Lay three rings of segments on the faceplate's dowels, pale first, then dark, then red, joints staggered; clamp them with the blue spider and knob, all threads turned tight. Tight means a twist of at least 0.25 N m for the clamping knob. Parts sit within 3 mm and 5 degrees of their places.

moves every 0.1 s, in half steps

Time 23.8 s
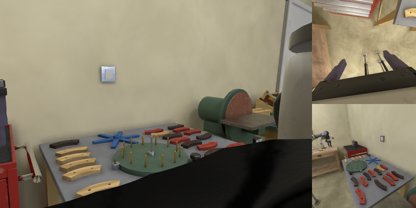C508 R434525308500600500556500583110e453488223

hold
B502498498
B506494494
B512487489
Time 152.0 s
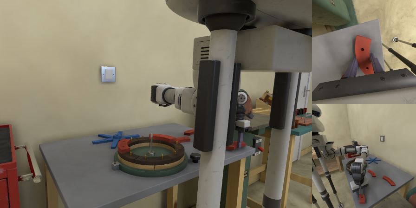C508 R596583486500600500558500418037e506522480

R465432492500484500500
R439412484500472500500
R414406475500460500500
R394412469499452501500
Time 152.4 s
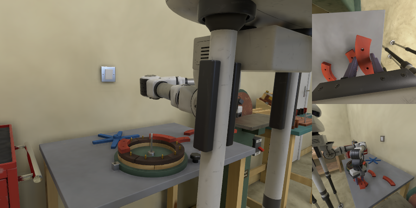C508 R581563482500600501576500434037e494513473

R383426466497446500500
R377448463499444501500e394482400
R376474462499444501500
R375492463499444501500
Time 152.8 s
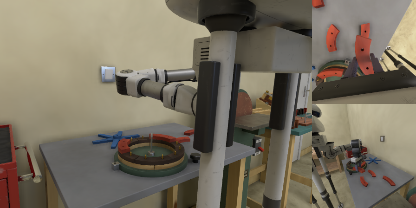C508 R555554474500600500595500469037e472508453

R376498464499442501500
R376500464499442501500
R376500464500444500500e441498339
R377500463500444500500e457478327
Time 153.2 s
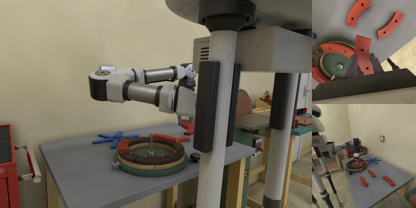C508 R532554468500600500600500505037e456510422

R376500462499444501500e475486334
R377500463499444501500
R376500464500444500500
R376500464500444500500
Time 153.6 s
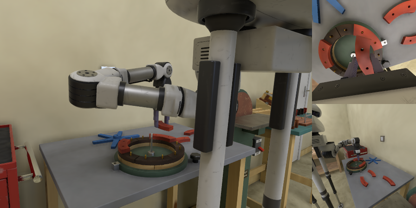C508 R503554459501600500587499550037e453510388

R377500463499444501500e526480377
R379504464499444501500e532466393
R379510464500444503500e532482413
R387524467500448503500
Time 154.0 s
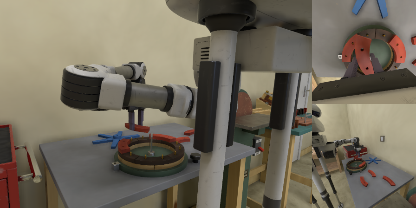C508 R480555452500600500563500577037e458507365

R403542472499456501500
R427546479500468500500
R453536487501478501500
R476522495501488501500
